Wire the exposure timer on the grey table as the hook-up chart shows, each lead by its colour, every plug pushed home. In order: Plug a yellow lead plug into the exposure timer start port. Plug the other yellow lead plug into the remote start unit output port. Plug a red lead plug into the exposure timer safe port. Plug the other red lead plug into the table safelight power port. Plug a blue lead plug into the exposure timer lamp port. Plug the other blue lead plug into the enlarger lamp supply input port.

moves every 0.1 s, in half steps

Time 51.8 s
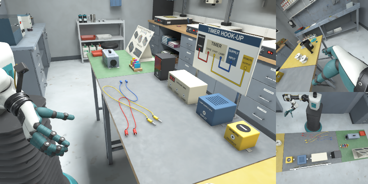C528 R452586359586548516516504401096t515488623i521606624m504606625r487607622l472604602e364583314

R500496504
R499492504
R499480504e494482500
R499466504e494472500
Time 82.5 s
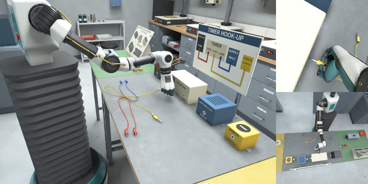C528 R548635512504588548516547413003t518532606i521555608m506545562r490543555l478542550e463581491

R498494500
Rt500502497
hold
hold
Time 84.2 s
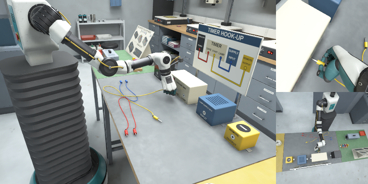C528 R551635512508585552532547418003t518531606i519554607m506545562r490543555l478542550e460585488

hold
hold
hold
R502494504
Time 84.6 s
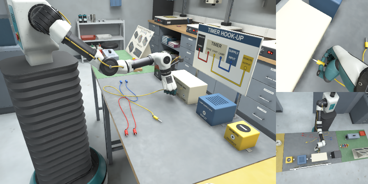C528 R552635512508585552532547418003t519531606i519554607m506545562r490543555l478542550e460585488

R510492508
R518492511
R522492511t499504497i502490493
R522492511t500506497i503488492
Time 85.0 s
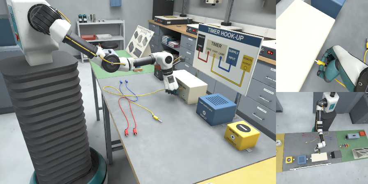C528 R555635513507585552531547418003t517532606i520555608m506545562r490543555l478542550e463581491

R518492511500502498500t500508495i502486490
R515490513t502510494i503483488
R515492513500504498500t503511493i504481486
R519490513502504498500t504513492i505479484
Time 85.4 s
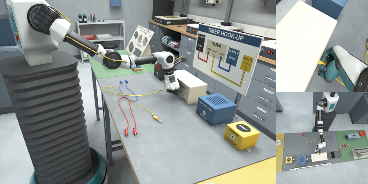C528 R557635515509585551530547417002t516534606i519556608m506545562r490543555l478542550e465577493

R520492511500504498500
R516492511500504498500
R514492511i505480485
Rt504514491
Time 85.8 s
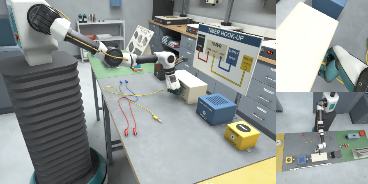C528 R558635515510585551528547416002t515534606i518556608m506545562r490543555l478542550e467574495

hold
hold
R508494504500498498500t502508496i502489493
R502494500502494498500t501500500i500499500
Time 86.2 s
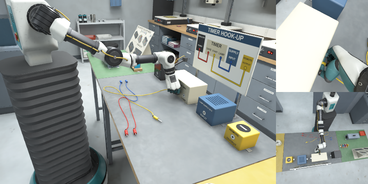C528 R558635515510585551529547417002t515534606i518556609m506545562r490543555l478542550e467574495

R498496498500492500500t500497501i500502500
R496498498500494500500t500495501i499504500
R494500498500496500500t500490501i499512499m500499503r500499502l500499501
R490496496t501490501i499512499m500499506r500498506l501498505
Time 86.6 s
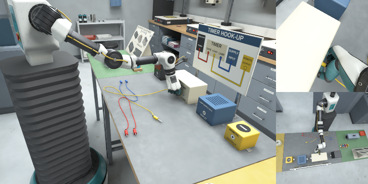C528 R558635515508585552532547418014t515526607i517565608m506545564r490543557l478541551e466577493

R481480487i499507499r500499504l500499504
R469466477498504498500t502501499m500500506r500498506l501498504
R456456466496510494500i500499500m500500506r500499505l500499504
R444452461494518490500m500499505l501499504
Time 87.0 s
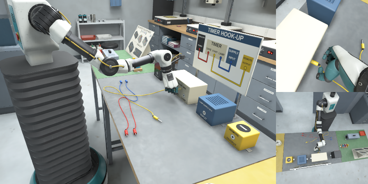C528 R552629509513585550530545416017t517525606i517569608m506544572r490540564l478539557e461584487

R432456453493526488500
R428462447491532486500m500500501r500500502
R425472436489534483500l500500501
R429480433487534483500
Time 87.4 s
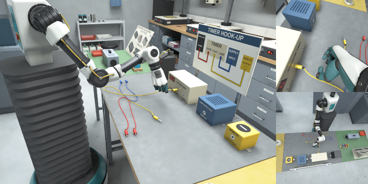C528 R539623498532586540515537408016t517525606i517568608m506544574r490541566l479539559e449596476

R433488427485536483500
R437494423485536483500
R440502421485536485500
R444508419483536485500
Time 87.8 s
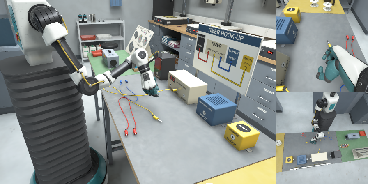C528 R528623482549585521496527404016t517525606i517568608m506544574r490541566l478539559e438602465

R450516420483536487500
R454522420481536487500
R463532424480536489500
R473540429480534489500
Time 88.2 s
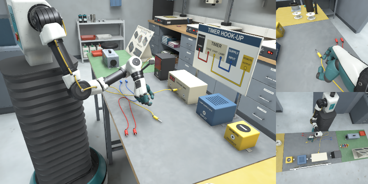C528 R520628465558581498474516405016t517525606i517568608m506544574r490541566l478539559e430604457

R487540445484528491500
R494534464488520493500
R499520484494512498500
hold
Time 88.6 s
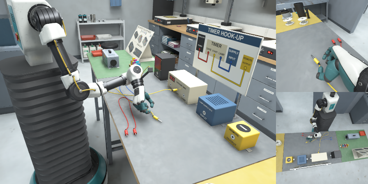C528 R519634458560579485463510408016t517525606i517568608m506544574r490541566l479539559e428605456

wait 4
R500498502
hold
hold
hold
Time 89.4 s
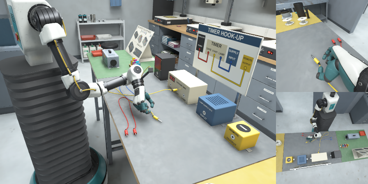C528 R519634458560579485463510408016t517525606i517568608m506544574r490541566l478539559e429605456

R508504494500510510500
R517512485501518520500
R525516479501526528500
R523518479501526528500
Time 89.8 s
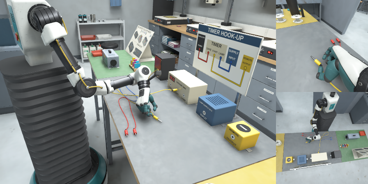C528 R522637454546586478450505413016t517525606i517568608m506544574r490541566l478539559e436602460

R519522483501520522500
R511526488501512514500t500505500i500495500
R504524494
R500516498i501495500
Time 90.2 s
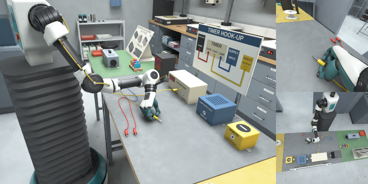C528 R524643452536590475443500418010t517529606i518564608m506544574r490541566l478539559e444599464

R498508500i501495500
R498502502t500501500i500495500
Rt500502500i500495500
Rt500503500i500495500
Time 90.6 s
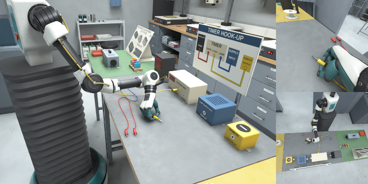C528 R524644452537590475443501417005t518531606i518559608m506544574r490541566l479539559e444599465

Rt500501500i500499500
Rt501507497i502493496m500500499r500500498l500501499
Rt502515492i503486491m500500497r500500497l501500497
Rt502521488i504482487l501501497
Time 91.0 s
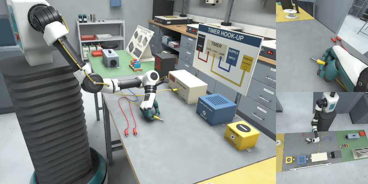C528 R524644452537590476444501417002t518533605i519557607m506544573r490541565l478539558e444599465

Rt502519490i503483489m500500497r500500497
Rt503520490i504481488m500500497r500500497l501501498
Rm500500497l500500498
Rm500500497r500500497l500500498
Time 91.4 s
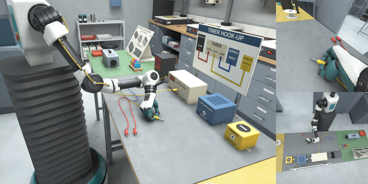C528 R524644452537590476444501417001t517535605i519557607m507544568r490541561l479540555e444599465

R498492500500498500500m500500497l500500498
R500480500500496498500
R502462500502490496500t503518490i504482488m500500497r500501497l500501498
R506448502504482494500t503513493i503486491m500500497l500501498
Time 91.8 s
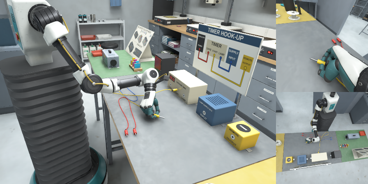C528 R525640452539590478447502415001t517535605i519557607m507544565r490541558l479541552e444599463

R508440502506474492500t502509496i502490494r500501497l500501498
R510436500506468490500t502508497i502491495m500501498r500501498
R508444500506468492500l500501499
R506458502506476494500t502508496r499502499
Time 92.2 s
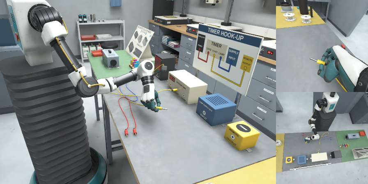C528 R527629453547588491466508406002t517534606i520557608m507545562r490542556l478542551e441598453

R504474504504486496500
R502486502502494498500
hold
hold
hold
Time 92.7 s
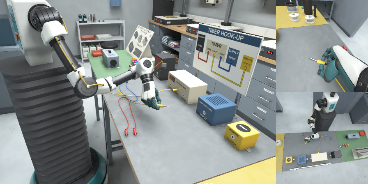C528 R528627453548588494470510405002t518534606i520557608m507545562r489543555l478542550e440597449

B500499500
B498496501
B496492503
B494487505
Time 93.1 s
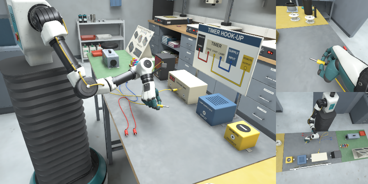C528 R528627452548588494470510405002t518534606i520557608m507545562r489543555l478542550e441597448

B493482506
B491478507
B489474509
B487471510
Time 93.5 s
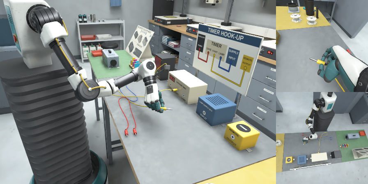C528 R532627446548588495472510404002t518534606i520557608m507545562r489543555l478542550e445597440

B486468511
B485465512
B483462513
B483461513
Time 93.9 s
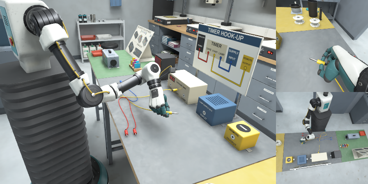C528 R537627438548588497475510404002t518534606i520557608m507545562r489543555l478542550e450597428

B482458514
B482457514
B482457514
B482458514
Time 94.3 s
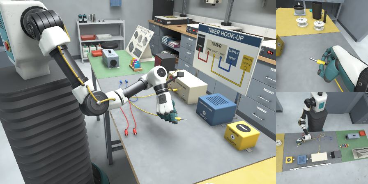C528 R545627425548588499479510403002t518534606i520557608m507545562r489543555l478542550e459597412

B482459514
B482459514
B483461514
B485464513
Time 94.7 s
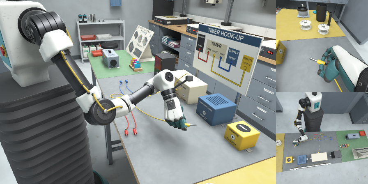C528 R553627414548588501483510402002t518534606i520557608m507545562r489543555l478542550e467597398

B486466512
Rt503508496 B487469510
B487471509
B489475508
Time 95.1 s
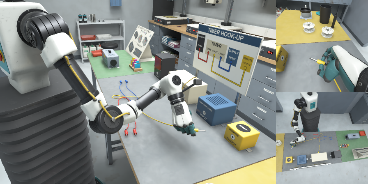C528 R559627407548588502486510402002t518534606i520557608m507545562r489543555l478542550e473598387

B491480507
B493485506
B495489504
B497493502
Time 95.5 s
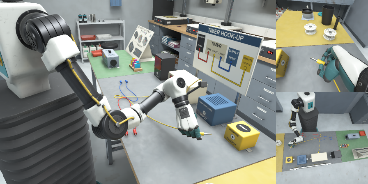C528 R562627401548588503488510401002t519534606i520557608m507545562r489543555l478542550e477598382

hold
hold
hold
R509496496506492501500
